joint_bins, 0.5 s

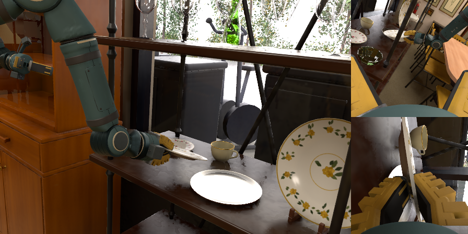R joints 11 53 -26 103 141 57 -76, 661 -367 102, 93 12 -35, 35 4 94, 2. L joints 22 29 -1 129 84 69 32, 481 136 267, 40 -91 -7, -87 -40 29, 87. Torso joints 171. Camera 168 -971 412, 63 73 -26, 77 -64 7

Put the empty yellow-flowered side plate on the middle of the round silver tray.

152 150 128 48 103 87 179 0 128 128 128 128 128 128 128 254 128
